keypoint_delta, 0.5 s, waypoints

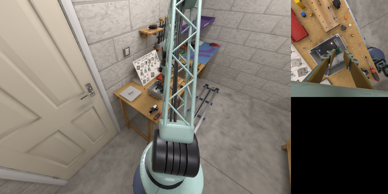R 191 707 830, 5 100 -1, 22 -2 -97, 39. Base. Head -51 47. Camera 1652, 0 73 68, 100 0 0

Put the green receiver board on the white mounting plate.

R496529504489500459491501545 B500500500
